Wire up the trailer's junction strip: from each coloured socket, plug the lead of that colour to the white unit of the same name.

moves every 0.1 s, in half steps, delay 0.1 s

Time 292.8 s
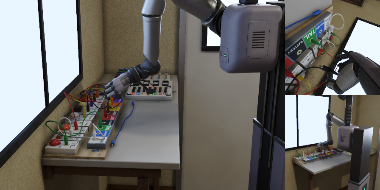C515 R466601605423550539455500411001t514528590i518546591m506538553r492537546e517502599

R485584499t502505498i498496498
R491574503t502504498i498497498
R494552504
Ri501496498
hold
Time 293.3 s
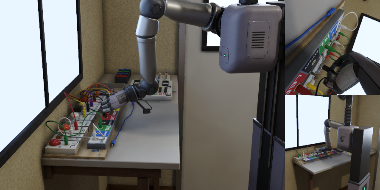C515 R463616604422548541451496413002t515528590i515547591m506538553r492537546e511520598

hold
hold
R498506499501500503500
R498512499
R498516499
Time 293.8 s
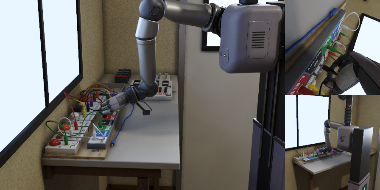C515 R463617604422547541452496413002t515528590i516547591m506538553r492537546e511521599

R500516500
R501512498499500497500
R501510498496500492500
R503508499491500484500
R502508501486498478500
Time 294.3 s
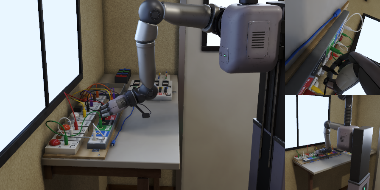C515 R463620604423549541451496413002t515528590i516547591m506538553r492537546e510524599

R502506501482498473500t501506498i501494497
R501506503482498473500t501507498i501493497
R502504501486498478500t501508497i501492496
R502504501t502509496i502491495
Rt502510495i502490494
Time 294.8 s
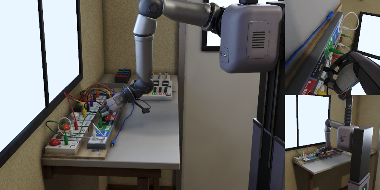C515 R463621604431564534452494413002t513529590i515547591m506538553r492537546e510519603

hold
hold
Ri498490494
Rt503513494i498487493r500499501
R506506502496500501500t504520488i500481486m500500501
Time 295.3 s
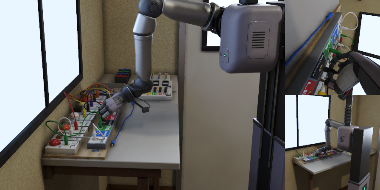C515 R463621604432565533452494413001t513529590i519547592m506538553r492537546e510519604

R505508504492500504500t506524485i502478482
R505512504490500505500t506524484i504477480
R503512503492500506500
R503516503492500504500m500500499
R501516503492500504500i506476479
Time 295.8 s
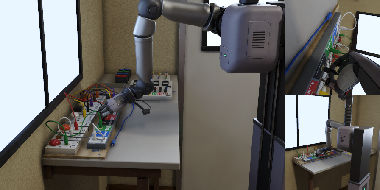C515 R463622604430565530452488413001t511530590i515548593m506538554r492536547e509521606

R502518501
R502520501495500503500
R502522501495500503500
R503522503493500502500
R503520503496500499500
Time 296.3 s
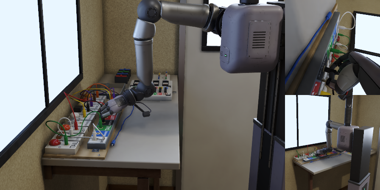C515 R463623605428564527452483414000t510530589i515548593m506538553r492536547e508524607

R502514501501500496500
R502510501508500494500
R501504498511500491500
R501500498513500492500
R501496498511500491500
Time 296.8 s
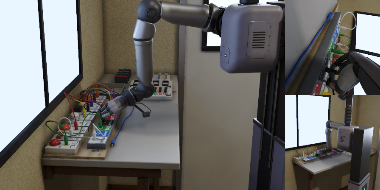C515 R463624604429564529452486413000t510530589i515548593m506538553r492536547e508524607

R501494498508500494500
hold
R503496499t507523485i506477481r500501499
Rt506519488i505480485m500500499
Rt505515492i503483489
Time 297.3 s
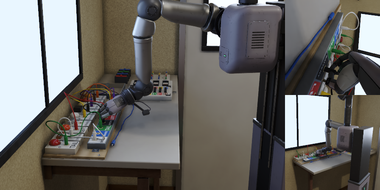C515 R463623604431565531452491413000t511530590i515548593m506538553r492536547e509521605

Rt505516491i504482488
Rt505514493i503484490
Rt504512494i502486492m500500501
Rt504506497i501493495m500499504r500499503
Rt503498499i500503498m500499505r500499504
Rt503494500i499508498m500499506r500498506
Rt502494500i499509499m500500505r500499505
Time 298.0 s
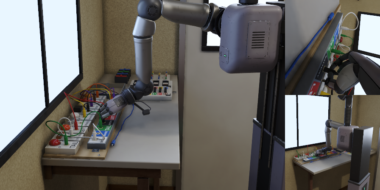C515 R463623604431565531452491413001t512529591i516547593m506537554r492536548e509521605

Rt501495501m500500505r500499506
Rt500498500i499502500m500500504r500499506
Rr500499505
Ri500499500r500499504
Rr500500502
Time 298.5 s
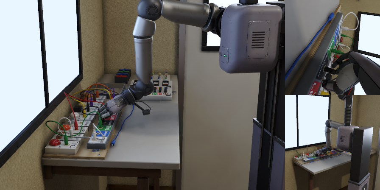C515 R463623604431565531452491413010t515523590i514556591m506537562r492534557e509521605

R506490496
R519470487r500501500
R532440479
R545408473r500500498
R550392489503496499500r500500498e539392498
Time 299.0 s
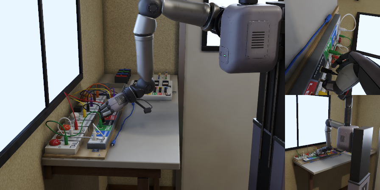C515 R465620603431565531452491413010t515523590i514555591m506537562r492534558e510518604

R552402534502488494500r500500498e536398531
R547430586501478490500
R540470632500472487500
R536502656501466485500
R534520668501466484500
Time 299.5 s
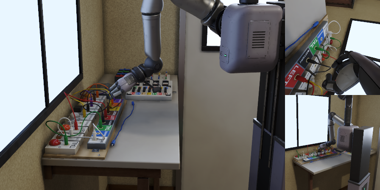C515 R474603611431567526460493409010t515523590i514555591m506537562r492534556e515501611

R534528670503464484500
R535530672504464482500
R535530672504464482500
R535528672504464482500
R534530670504464482500
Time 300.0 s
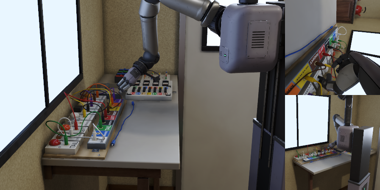C515 R479608644434574511481497402010t515523590i514555591m506537562r492534556e513508631

R533534665504464482500
R532546650503468484500
R526564618502474488500
R519580582503482492500
R510584546
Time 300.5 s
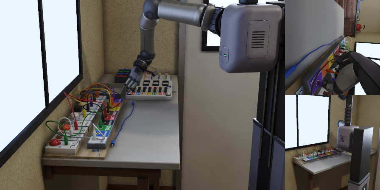C515 R485617674441581497504500400010t515523590i514555591m506537562r492534556e514526649

R504578520
R502562507
R502546501
R503530499
R505520497
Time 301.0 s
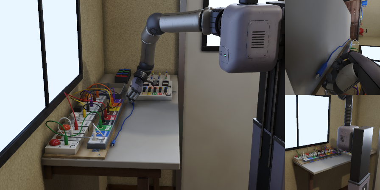C515 R486631680443582495509500400010t515523590i514555591m506537562r492534556e517541655

R507510498
R511504498
R515500499
R523498499
R530498499
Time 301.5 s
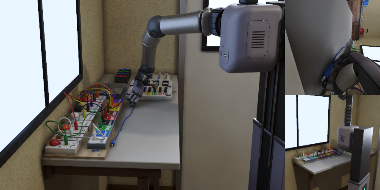C515 R487634680443582496508500400010t515523590i514555591m506537562r492534556e518543656

R532498500
R525498500
hold
hold
hold
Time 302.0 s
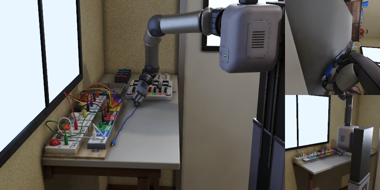C515 R492634681443582496508500400010t515523590i514555591m506537562r492534556e518542657

hold
hold
hold
R501468498
R501440498501498498500
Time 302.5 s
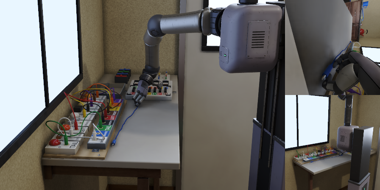C515 R492634681443582495508500400010t515523590i514555591m506537562r492534556e518542657

R501412498510486491500
R501406496519472481500
R503424499529458470500
R503450499537448464500
R504474499541442461500
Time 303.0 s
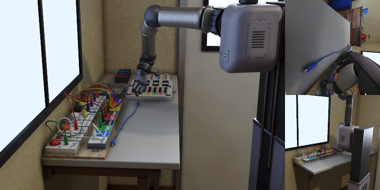C515 R493621680449586496520507402010t515523590i514555591m506537562r492534556e514531650

R504488499543440460500
R504494499544440458500
R505496497544440458500
R503496497544440458500
R503496497541440459500
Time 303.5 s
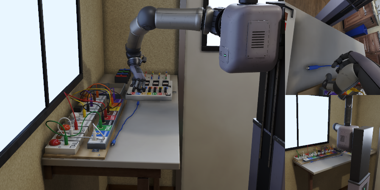C515 R494618681474596507559522422010t515523590i514555591m506537562r492534556e508533634

R505496497541440459500
R507496498541440459500
R507498498543438460500
R507504498544440458500
R505518497543440460500
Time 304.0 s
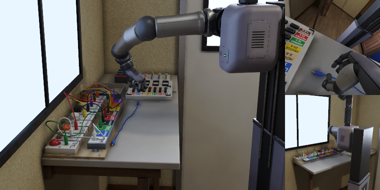C515 R496617682494596528590518459010t515523590i514555591m506537562r492534556e507541617

R505534497541444461500
R504552499531456470500
R504562499519472481500
R503552499
hold
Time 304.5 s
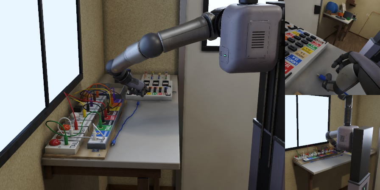C515 R497623682502587549600502493010t515523590i514555591m506537562r492534556e511555605

hold
hold
hold
hold
R501514498500504500500
R501528498500506500500
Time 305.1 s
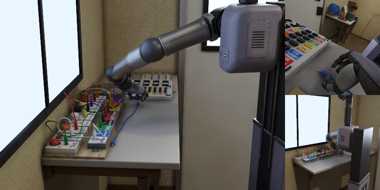C515 R497628682502586551600500497010t515523590i514555591m506537562r492534556e512558606

R501536498
R500532500
R501524498
R501516498
hold
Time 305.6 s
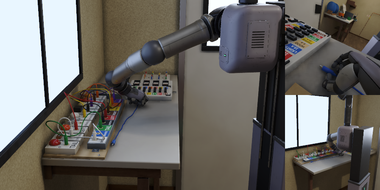C515 R497633683503586551600499494010t515523590i514555591m506537562r492534556e513561610

hold
hold
hold
Rt500505501i501496501
hold
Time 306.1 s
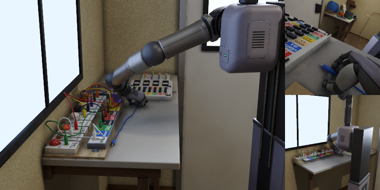C515 R497635682503586551600500494010t515523590i515555591m506537562r492534556e513562610

Ri501495500
Ri500495500
Ri500495500
Rt499498500i500497500
Rt500502498i501496498r500500499
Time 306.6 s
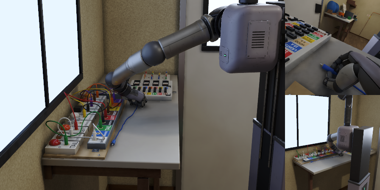C515 R497635682503586551600500494003t515528591i515549592m506537562r492534556e513562610

Rt500507496i501492495m500500497r500500497
Rt500511495i502489494
Ri502490495
R501484498t500509496i501492496m500500497r500500498
R501456498t501510496i502491495r500500498
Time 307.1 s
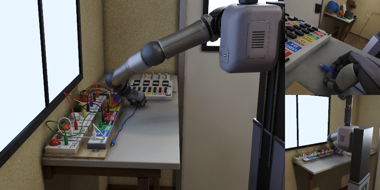C515 R497635682503586551600500494001t515528590i516546591m506537559r492534553e513562610

R500422494499502504500t501508497i502493496m500500497r500500498
R499390485492506510500t500505498i501495498m500500497r500500498
R494380468480512521500t500504498i500496498r500500498
R489386452466520533500m500500498r500500498
R484408435454526542500m500500498r500501498
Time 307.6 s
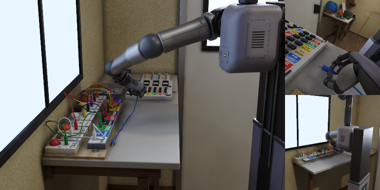C515 R496624681502587550600502493001t515528590i517547592m506537556r492534550e510552604

R483434427448528548500t501506498i501495497m500501498
R481456424445530551500t501507497i501494496
R480472422444530553500t501508497i501493496r500501499
R480480422442532552500t502509496i502492495
R480484422442530552500t502510495i502491495
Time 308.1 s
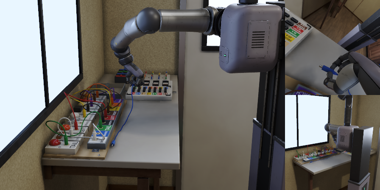C515 R492609667478596519591527469002t514528590i516547591m506538553r492535548e508530603

R479486419444532553500r500501499
R478486416444532553500t501511495i500490494
R478486410445536551500
R476484403447538550500
R473484394448540548500
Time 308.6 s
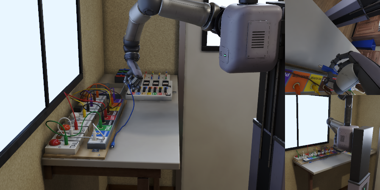C515 R487606652450586494572537441001t514528590i519546591m506538553r492536547e510515609

R469482384450544549500
R466480370451548545500
R462478356452552541500
R458478342457556534500
R456478335462558525500t504511495
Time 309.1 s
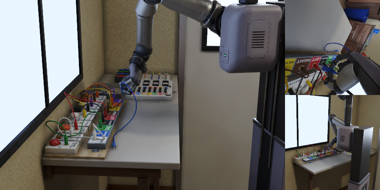C515 R479602627421559487535528411001t514528590i518546591m506538553r492536547e513506612

R455478333467558516500
R456476331471556511500
R457480334472556507500e526482435
R456486337475554506500e516494453
R459510358477548505500e501522460
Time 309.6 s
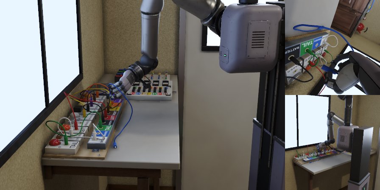C515 R470597596412547508496508400001t515528590i518546591m506538553r492536547e517500602

R465540391482538502500e482554471
R472570432487524502500e465580492
R478586465e459592507
R482586490496506501500e464588513
R487580500
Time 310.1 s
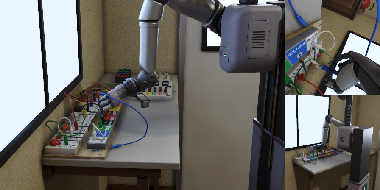C515 R464603576415547523472497404001t515528590i518546591m506538553r492536547e514510597

R491560503t503508496i499493496
R495538503t502505498i498495498
hold
Ri500495498
Rt500505498
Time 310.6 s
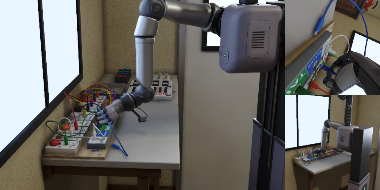C515 R461617576415548524471496404002t517528590i515547592m506538553r492536547e511521598

hold
hold
hold
R503498499
R503500499504500499500
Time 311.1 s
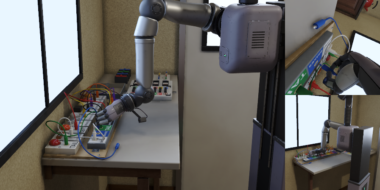C515 R461617576415548524471496404002t516528590i515547592m506538553r492536547e511521598

R501502498511500498500
R499504497518500498500
R497504497516500497500
R499506497
R501508498504500499500
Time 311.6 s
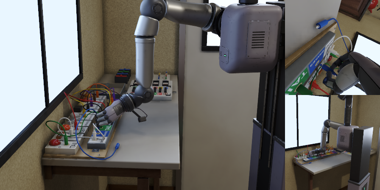C515 R461618576416547527471503404002t516528590i515547592m506538553r492536547e512521596

R502510501
R502510501499500496500
R502510501497500491500
R503508499494502481500
R503506499490502473500
